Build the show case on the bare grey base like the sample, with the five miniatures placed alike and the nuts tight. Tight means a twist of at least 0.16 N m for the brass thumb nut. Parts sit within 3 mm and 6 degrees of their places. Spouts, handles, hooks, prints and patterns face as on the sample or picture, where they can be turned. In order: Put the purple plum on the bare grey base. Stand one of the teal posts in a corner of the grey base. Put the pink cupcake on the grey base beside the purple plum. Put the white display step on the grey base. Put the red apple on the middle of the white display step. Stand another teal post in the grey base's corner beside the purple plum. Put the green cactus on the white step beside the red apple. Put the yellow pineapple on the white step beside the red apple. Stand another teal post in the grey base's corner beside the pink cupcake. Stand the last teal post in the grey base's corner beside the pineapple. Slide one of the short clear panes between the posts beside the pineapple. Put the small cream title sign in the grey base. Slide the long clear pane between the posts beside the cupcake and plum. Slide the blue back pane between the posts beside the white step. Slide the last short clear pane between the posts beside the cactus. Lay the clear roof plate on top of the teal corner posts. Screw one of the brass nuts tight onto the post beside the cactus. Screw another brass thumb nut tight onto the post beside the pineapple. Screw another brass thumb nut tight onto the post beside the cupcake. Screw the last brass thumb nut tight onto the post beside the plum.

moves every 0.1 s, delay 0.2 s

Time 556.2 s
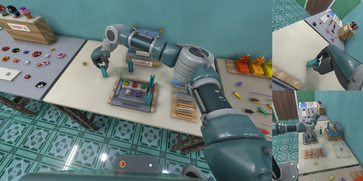C557 R454616363500600500401500514008t515529624i516561625m506543572r490540564l479539558e545565315 E502557

Rm500500497r500500497l500500498
Rm500500497r500500497l500500498
R500495498500501500500e501494501
R500487497500505500500t503518495m500500497r500501497l500501498
R502480494500510500500
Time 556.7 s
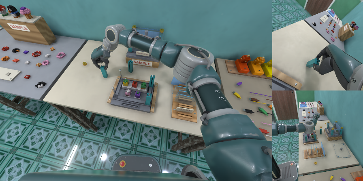C557 R454616363500600500401500514008t515530624i517561625m506544568r491540560l479540555e545565315 E502557

R506478488500514499500m500500497r499501498l500501498
R508481485500517499500
R508484483500517500500
R507487483500517500500i502482493m500501499r500502499l500501499
R507488484500518500500e512479498
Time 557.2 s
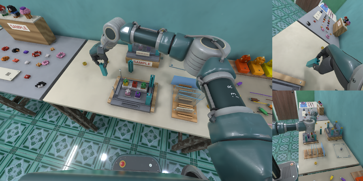C557 R456607359501600500406501534007t516530624i517561626m506544564r490541557l478541552e553556316 E502557

R506489485500518500500
R506489486500518500500
R506489486499518500500
R505490486499518500500
R505490487500518499500
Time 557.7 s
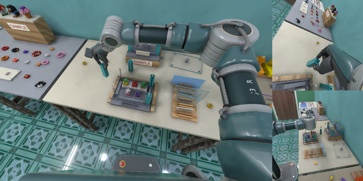C557 R460600351500600501422500562008t516530624i517561625m506545563r490543556l478542551e560545315 E502557

R505490486500518499500
R505490486500518500500
R506490487500518500500e496487499
R506490487500518499500
R505490486500518499500
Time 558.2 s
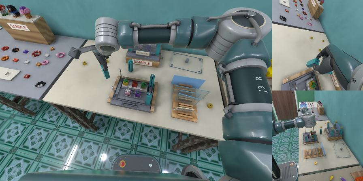C557 R464595344500600500447500585008t516530624i517561625m506545563r490543556l478542551e560539314 E502557

R505490486500517500500
R506490486500517500500
R506489486500518499500
R506489485500518499500
R506489484500517499500e491488499
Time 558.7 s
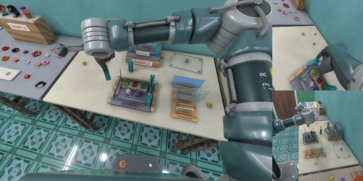C557 R467589338500600500477500597008t516530624i517561625m506545563r490543556l478542551e557533314 E502557

R507488484499517499500e490487498
R508488482500518499500e490488498
R509489480500518500500e491486497
R508497482500515500500e493484496
R504509489500510499500e490489497
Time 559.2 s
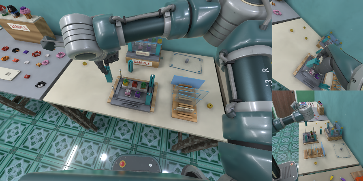C557 R472583330501600500511500599008t516530624i517561625m506545563r490543556l478542551e551527313 E502557

R501514495499506499500t504518494i502483494
hold
hold
hold
hold
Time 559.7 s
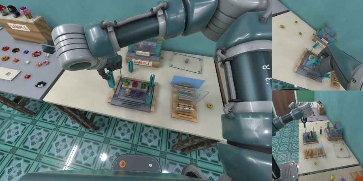C557 R474586325502600499528500596008t517530624i516561625m506545563r490543556l478542551e548523312 E502557

Rt500517494
hold
hold
R499500499501496500500
R499501499501493499500
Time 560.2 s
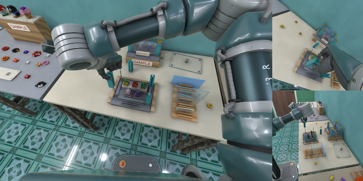C557 R474586325502600499528500596008t517530624i516561626m506545563r490543556l478542551e548523312 E502557

R500501499501494499500
R499501499500496499500
R499502499
R500504499
R500506499
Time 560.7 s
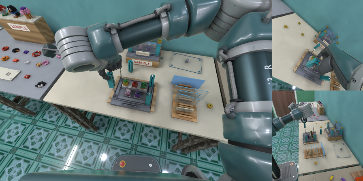C557 R474586325503600500520499598008t517530624i516561626m506545563r490543556l478542551e549523312 E502557

R499506499
hold
R499501499
hold
hold
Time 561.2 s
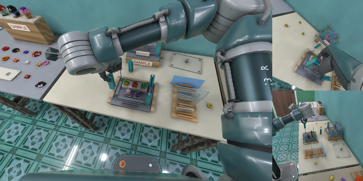C557 R474589325503600500519499598008t517530624i516561626m506545563r490543556l478542551e549525312 E502557

R499510499
R499521499
R499529499
R499532499e494515504
R499531499
R500528499t500517495
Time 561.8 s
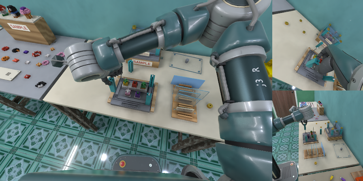C557 R474597325503600500519499598008t517530624i516561626m506545563r490543556l478542551e548529314 E502557

R500523499
R499517499
R499509499
hold
hold
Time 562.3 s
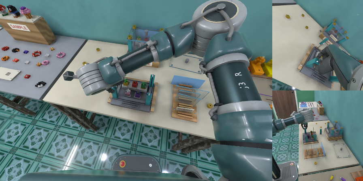C557 R474610325503600500519499598008t516530624i516561625m506545563r490543556l478542551e546537315 E502557

Rt501513496i502486495
Rt500504499i500495499
Rt500499500i500501500
Rt500499500
R500500499t500499500i500502500
Rt500498500i500502500
Rt500495500i500507500m500500502r500499501l500499501
Rt500495500r500499502l500500503
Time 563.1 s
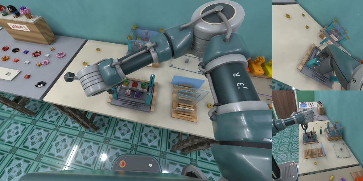C557 R474611325503600500519499598011t515528624i516563626m506545563r490543556l478542551e546537316 E502557

R499499499t500497500m500498507r500498506l500499504
Rt500500501i499501500m500498508r500499504l501498506
Rm500499507l501498504
Rt500501500m500501504r500500502l500500502
Rm500501502l500500502
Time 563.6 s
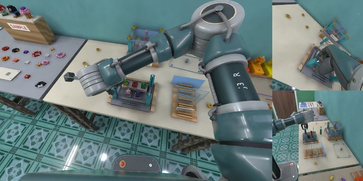C557 R474611325503600500519499598018t515523625i515570626m506542571r490541561l478540557e546537316 E502557

Rm500501502r500500502
Rr500500502l501499502
Rr500500502l501499501
Rr500500502
R499498499t500498500i500502500r500500502
R499491499
R500481501500499500500
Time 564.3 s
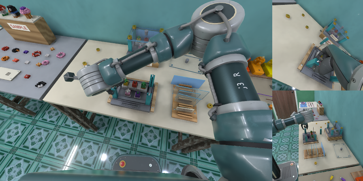C557 R474611325503600500519499598018t515524624i515570626m506544574r490541565l479539560e546537316 E502557

R504472508500494500500e516481495
R507469516500488500500
R510479524500484500500
R512493529500482501500
R512499531500481501500
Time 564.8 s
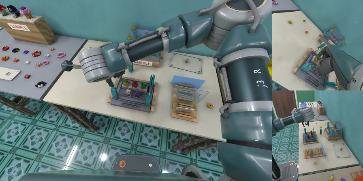C557 R476599330503600500507499600021t515522624i515572626m506544574r490541566l479539560e552530314 E502557

R511501529500482500500e531503493
R510501527500482500500
R510500525500482500500
R510501525500482500500
R510501526500482501500
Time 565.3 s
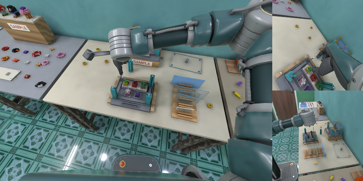C557 R483599346502600500473500596021t515522624i515572626m506544574r490541566l479539560e568531310 E502557

R510501526500482501500
R511500527500481501500
R511500528500481500500e507506498
R512501530501482500500
R512506531501482501500
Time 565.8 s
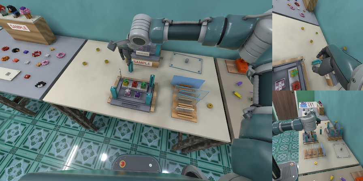C557 R488599361501600500442501581021t515522624i515572626m506544574r490541566l479539560e577536308 E502557

R513511531500483501500
R508516520500488500500
R502518507500494500500
R499511500501497500500
hold
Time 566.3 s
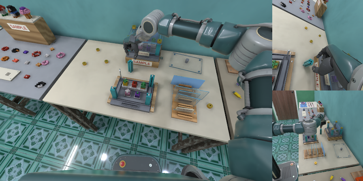C557 R494605374500600499422500563021t515522624i515572626m506544574r490541566l479539560e577545308 E502557

hold
hold
R499500499
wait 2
R496508497500501499500
R493516496
R494520496500501500500e496508502
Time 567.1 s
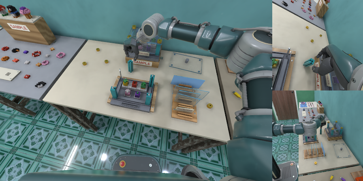C557 R494607375500600500421500562021t515522624i515572626m506544574r490541566l479539560e577547309 E502557

R496518498e496506502
R498511498e498505501
hold
hold
hold
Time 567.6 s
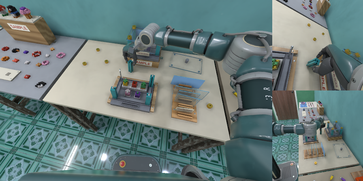C557 R492616374500600500422500563021t515522624i515572626m506544574r490541566l479539560e576550310 E502557

hold
Rt500503500i500496500
Rt500505500i500494500
R499500499t500505500i500494500
Rt500504500i500493500
Rt499504500i500494500
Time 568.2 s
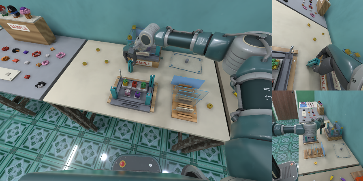C557 R492616374500600500422500563015t515525624i515568626m506544574r490541566l479539560e576550310 E502557

Rt500504500i501493500
Rt500501500i500497499
Rt501507498i501491497m500500499r500500499l500500499
Rt501515496i502485495m500500497r500500497l500500497
Rt502520493i503482493l501500497
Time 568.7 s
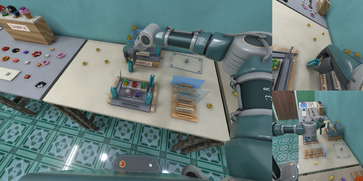C557 R492616374500600500422500563010t515528625i515562626m506544574r490541566l479539560e576550310 E502557

Rt502519494m500500497r500500497
Rt502520494i503481493m500500497r500500497l501501497
Rt502519494m500500497
Rm500500497r500500497l500500498
Rm500500497r500500497l500500498
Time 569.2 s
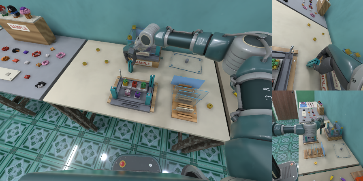C557 R492616374500600500422500563008t515529624i515560625m507544570r490540561l479539556e576550310 E502557

R499498499
R499491499500499500500m500500497r500501498l500501498
R499482498500497500500
R496471493500493500500m500500497r499501498
R493462487500490500500m500501498l500501499
R488459480501487500500e502484498
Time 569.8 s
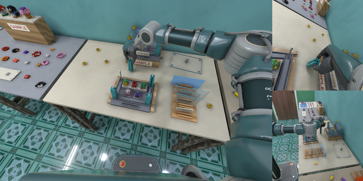C557 R492612374500600500421500561008t515529624i515560626m507544565r491541558l479540552e576549309 E502557

R485462474500484499500r500502499l500501499
R483465471500483499500
R482467469500484500500
R482470469500486500500
R483477471500488500500
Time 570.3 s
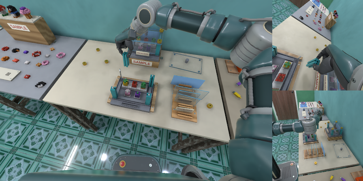C557 R486592363500600500408500540008t515529624i515560626m507545563r490543556l478542551e577542309 E502557

R488494480500492500500e497497501
R494509491
R498510498499499500500
hold
hold
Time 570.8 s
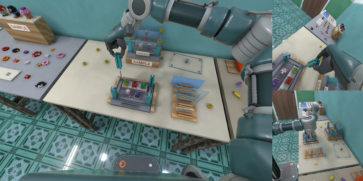C557 R480585351500600501403500522008t515529624i515560626m507545563r490543556l478542551e576539309 E502557

R499500499
hold
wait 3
R499500499
R500502499
R499504499
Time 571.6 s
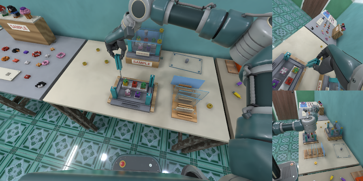C557 R479586352500600500402500522008t515529624i515560626m507545563r490543556l478542551e576540309 E502557

R499505499
R499505499
R499505499
R499504499
hold
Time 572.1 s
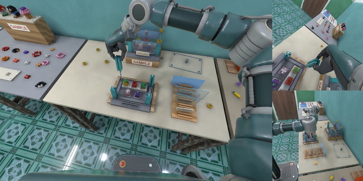C557 R480588352500600500402500522008t515529624i515560626m507545563r490543556l478542551e576541309 E502557

hold
hold
R499509499
R499521499
R499530499
R499533499e500515501
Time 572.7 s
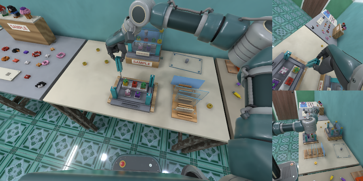C557 R480591352500600500402500522008t515529624i515560626m507545563r490543556l478542551e576543309 E502557

R499531499e499513501
R499527499e499514501
R499522499e499511501
R499517499
R499509499
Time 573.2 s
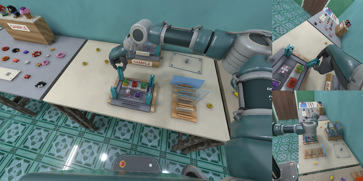C557 R480607352500600500402500522008t515529624i515560626m507545563r490543556l478542551e576550310 E502557

hold
R499501499
hold
Rt502514496i502486495
Rt501505499i501495499
R500500499t500499500i500501500
Rt500499500i500501500
R499500499t500498500i500502500
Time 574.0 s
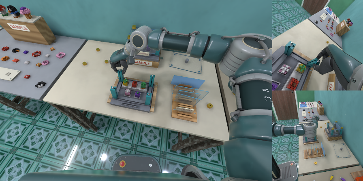C557 R479611352500600500402500522009t516529624i515561626m507545563r490543556l478542551e575552310 E502557

Rt500498500i500502500
Rt500494500i500507500m500500502r500499501l500499501
R499499499t500495500m500501504r500499502
Rt500498500m500499505r500498506l501498505
Rt500501500m499500506r500499504l501499504
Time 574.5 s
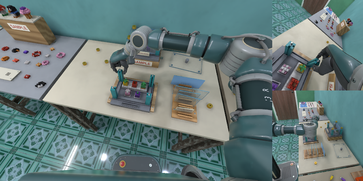C557 R480611352500600500402500522017t515524624i515567626m507545564r490542556l478541551e575552310 E502557

Rm499499505r500499507
R499497499m500500502l500500502
R499492499m500500502r500499503
R499489499m500500502r500500502l500500502
R499488499
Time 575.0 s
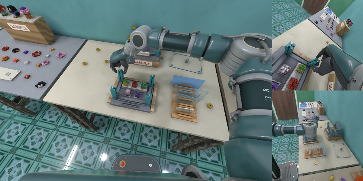C557 R480610352500600500402500522019t515524624i515570626m506545571r490540565l478540556e575552310 E502557

R500491499l500500502
R500495499m500499501
hold
Rm500499501
Rm500500501
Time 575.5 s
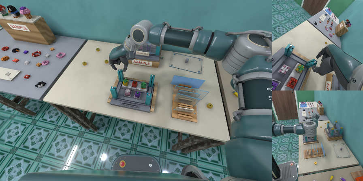C557 R480606352500600500402500522018t515524624i516570626m506544573r490540566l478540559e576550310 E502557

Rt500499500i500502500m500500501
Rt499492502i501511502m499501512
Rt499479502i503522502m498513534
Rt500470499i507529498m498542546
Rt501473497i506523497m499554537
Ri505513497m502547516
Rt500493498m502526502
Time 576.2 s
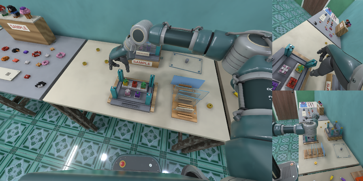C557 R480606352500600500402500522069t515499626i520597627m504569618r490540566l478540559e576550310 E502557

hold
hold
hold
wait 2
R500492498500498500500t500510502i500491502m501495500
R504483497500496500500t500516502i500486502m501490500
